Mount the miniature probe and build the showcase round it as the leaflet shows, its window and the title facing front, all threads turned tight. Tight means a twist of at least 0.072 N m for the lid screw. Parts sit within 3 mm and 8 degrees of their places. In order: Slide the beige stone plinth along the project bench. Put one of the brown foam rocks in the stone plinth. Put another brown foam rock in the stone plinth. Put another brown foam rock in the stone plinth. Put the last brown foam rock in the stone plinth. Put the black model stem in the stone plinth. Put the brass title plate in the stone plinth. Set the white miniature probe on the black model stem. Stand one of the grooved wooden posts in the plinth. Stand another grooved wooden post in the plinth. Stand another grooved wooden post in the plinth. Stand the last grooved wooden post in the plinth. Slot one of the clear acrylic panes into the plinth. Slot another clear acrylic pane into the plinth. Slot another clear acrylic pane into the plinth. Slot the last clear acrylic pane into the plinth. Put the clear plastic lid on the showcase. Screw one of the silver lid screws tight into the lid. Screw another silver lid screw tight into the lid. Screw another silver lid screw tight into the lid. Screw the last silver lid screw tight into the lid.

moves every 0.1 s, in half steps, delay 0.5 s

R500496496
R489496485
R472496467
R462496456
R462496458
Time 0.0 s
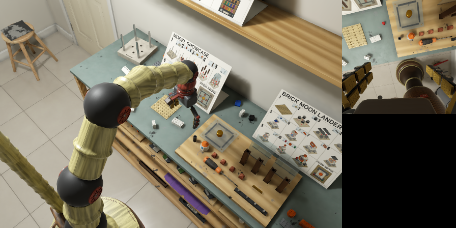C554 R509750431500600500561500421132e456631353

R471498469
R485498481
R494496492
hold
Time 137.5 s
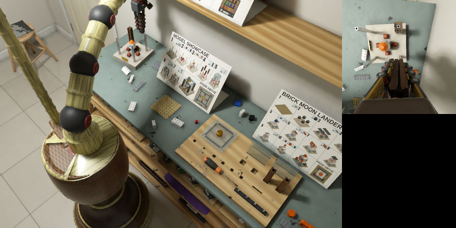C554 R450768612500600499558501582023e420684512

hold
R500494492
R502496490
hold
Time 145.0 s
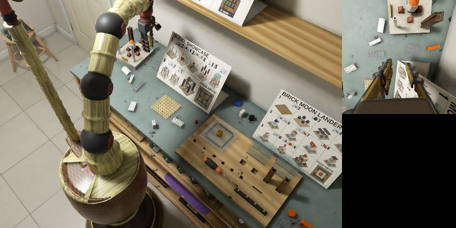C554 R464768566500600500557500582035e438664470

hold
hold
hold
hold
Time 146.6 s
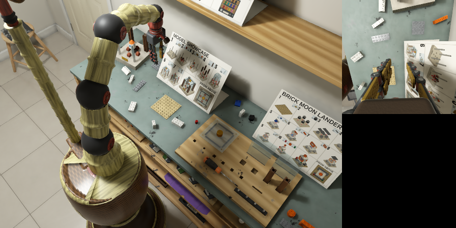C554 R480767537501600501572499569040e442651449

R579496392498530500500
R579496392498530498500
R581496392498530498500
R581496392498532500500
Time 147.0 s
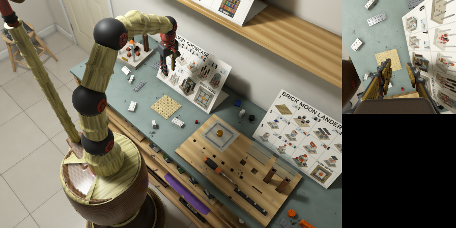C554 R495767514500600501584499554040e445646436

R583498392496532500500
R585498394496532498500
R585498394498532498500
R585498394498532498500
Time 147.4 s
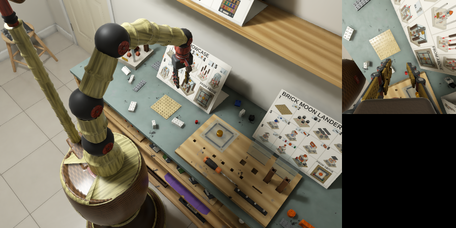C554 R511766492500600501594499534040e448644425

R585498394498532500500
R585498396498532500500
R587500398498532498500
R589500398498532498500
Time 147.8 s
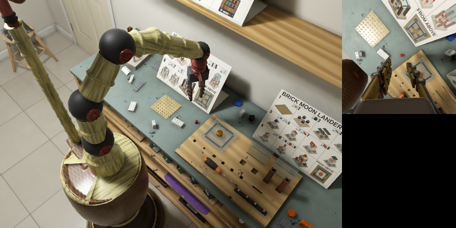C554 R529767470500600501599500512040e453644419

R589500398498530498500
R589500398498530498500
R589500398498530498500
R589502400498530500500
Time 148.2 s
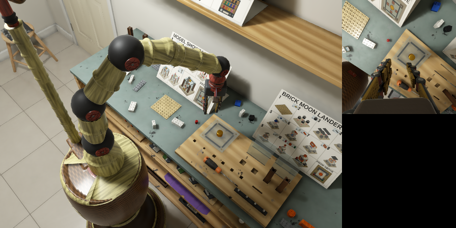C554 R546767448499600501599501489040e462645413

R589502400498528500500
R591504402498528498500
R591506404498526498500
R592508406498526498500
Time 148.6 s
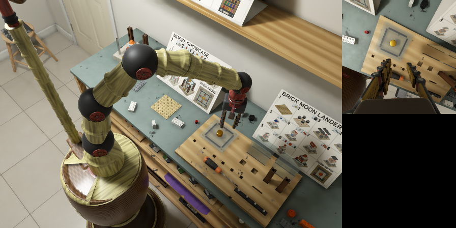C554 R564767427499600501594501467040e473650407

R592512408498524498500
R592518412498524498500
R586528422498522498500
R563540447498516498500
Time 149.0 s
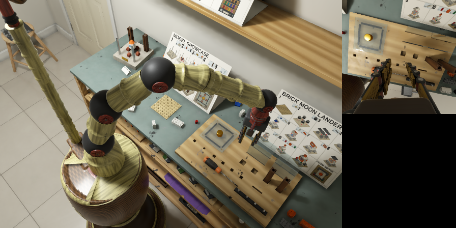C554 R583769407499600501586501449040e487657400

R535546474498510498500
R512536493498506496500
R502518500
R496504500
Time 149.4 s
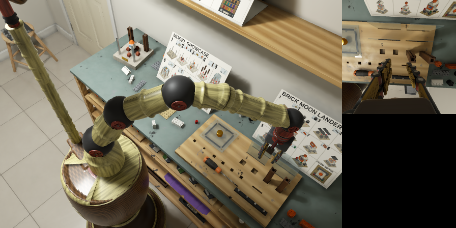C554 R602773388498600501576502435040e503670392

hold
R498500500
hold
hold
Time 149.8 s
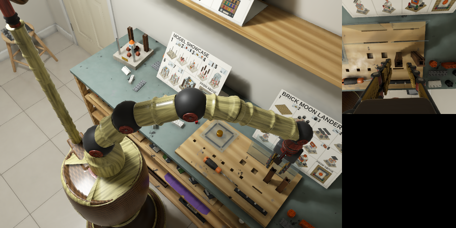C554 R607781385499600500573501431040e507676391

hold
R496494502
R494496504
R494496504
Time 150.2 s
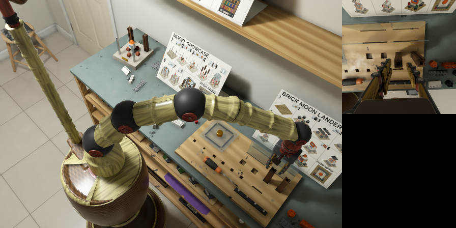C554 R607782384500600500573500431040e507677391

hold
hold
R496500500
R496518500
R496542498498500500500
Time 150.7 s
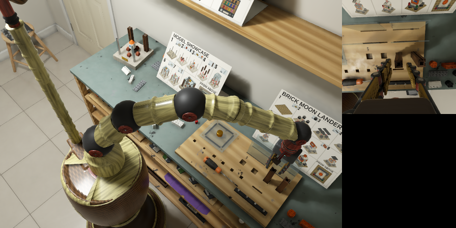C554 R607782385500600500573500431040e507676391

R498568498
R498580500
R498584500
R496578500
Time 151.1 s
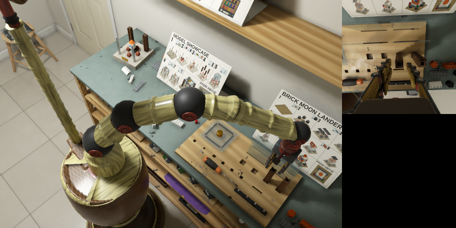C554 R606783385500600500573500431040e508677391

R496562500
R496544500500500498471
R496522500
R496506500
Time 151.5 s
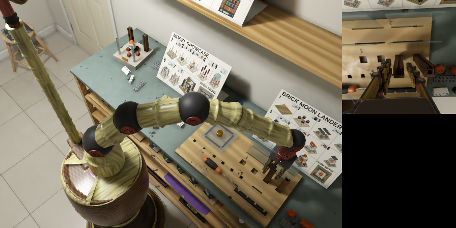C554 R607800385499600499573500431040e512684391

hold
hold
hold
hold
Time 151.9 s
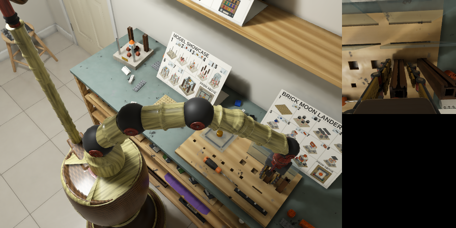C554 R607811385500600499573500431040e514689391

hold
hold
R498474502
R494452506
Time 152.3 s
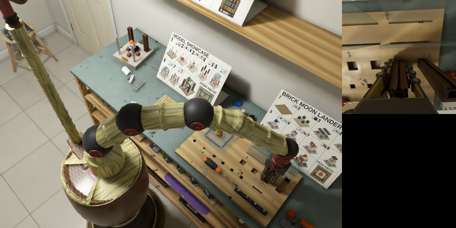C554 R607811385500600499573500431023e514689391

R479430521
R458428542
R437432569
R420444588500498502500
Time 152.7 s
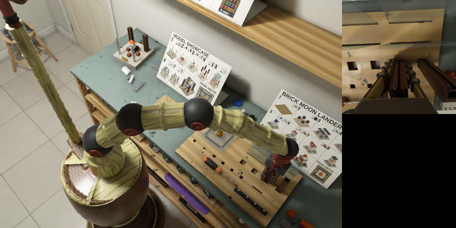C554 R607810385500600499573500431023e514689391

R411456596
R409462598
R407468600502498502500
R407468600
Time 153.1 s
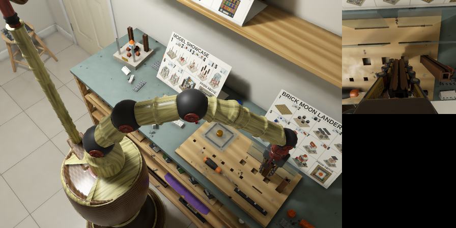C554 R600796393501600499573499431023e505676395

R407470600
R409470600502498502500
R407474602
R407474602502498504500
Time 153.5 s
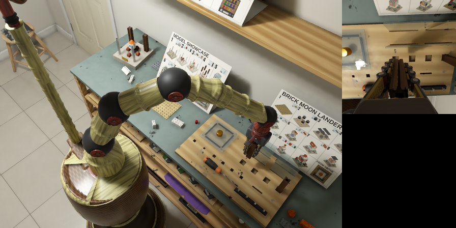C554 R581788413501600499574498432023e491663404

R407474602500498502500
R407476602500498502500
R405478602502498502500
R407478602502496502500
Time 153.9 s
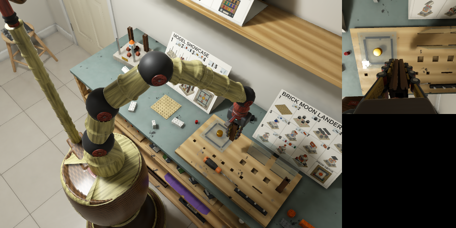C554 R563783434501600499574499433023e478654412

R409478600
R407478600502498502500
R407480602502498502500
R407480602
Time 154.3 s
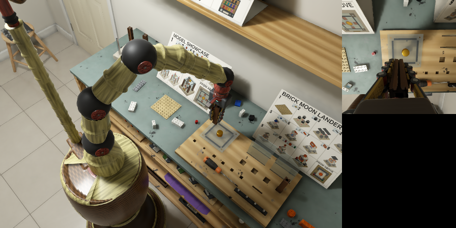C554 R544778456501600499575499434023e465649418

R409480600502498502500
R409480600
R409480600502496502500
R409480600
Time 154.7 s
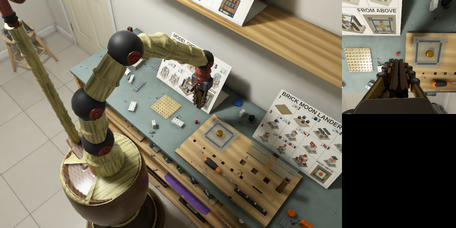C554 R525774477501600499576498435023e455646424

R409480600
R409482600504498502500
R407482600
R409482600502498502500
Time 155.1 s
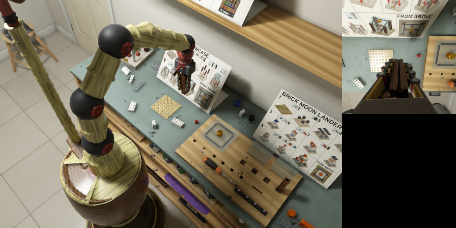C554 R506771498501600499577498437023e448646430

R409482602502498502500
R409484602
R407484602502498502500
R409484600502496502500
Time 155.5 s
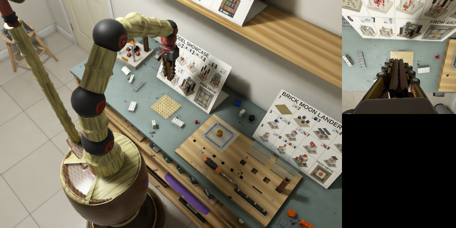C554 R488768519501600499578499438023e443647438

R409486600
R407484600
R407486600502498500500
R407486600
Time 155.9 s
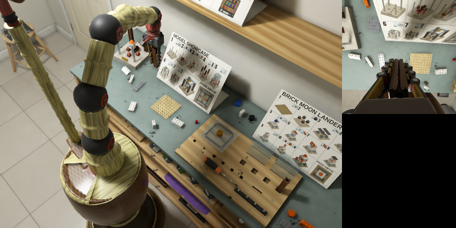C554 R469765541501600499579499439023e438651450

R409490600
R409490600502498502500
R409494600
R411496598504498500500
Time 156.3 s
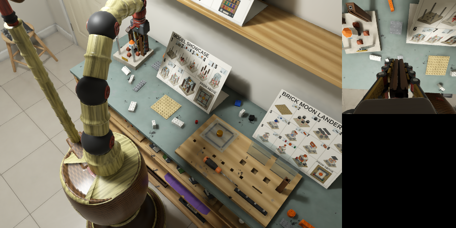C554 R450762562501600499580499440023e432658464

R418502586
R428504575
R441512563502498502500
R456524548
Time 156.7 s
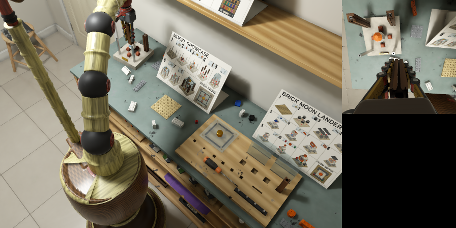C554 R431761583500600499581499441023e425671480

R471534529
R485526511
R496512498
R500502492
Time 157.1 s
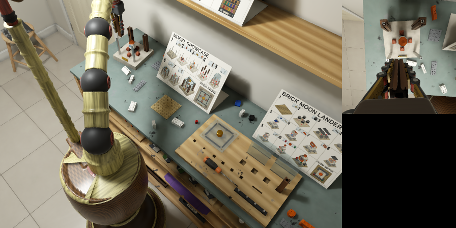C554 R416762601501600499581499442023e418690495

hold
hold
hold
hold
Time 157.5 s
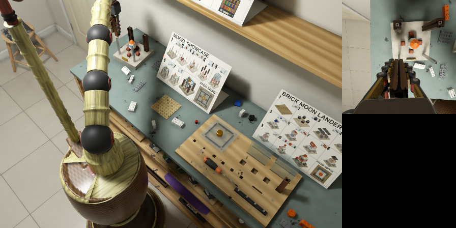C554 R412768606500600500582500442023e416699499

hold
R502496490
R503496486
R503496486
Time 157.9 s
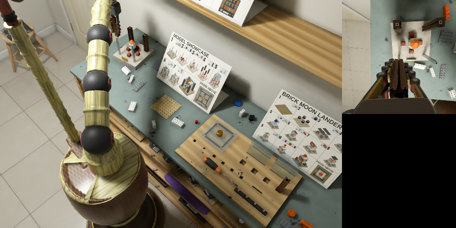C554 R412768605500600500582500442023e416699499

hold
hold
hold
R492500490
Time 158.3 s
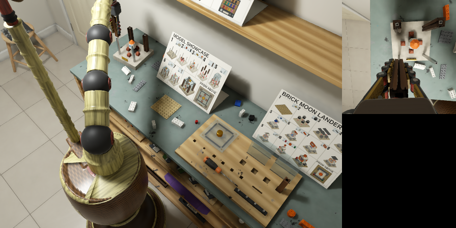C554 R412769605500600500582500442023e416697499

R487502483
R487502483
R493500488
R496506494
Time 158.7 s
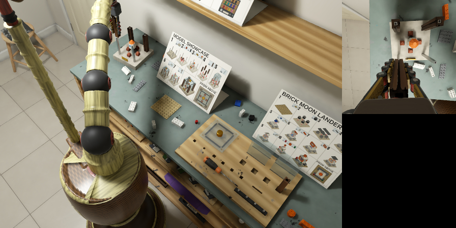C554 R412768604500600500582500442023e416697498

R498508496
R498510496
R500508494
R500504494
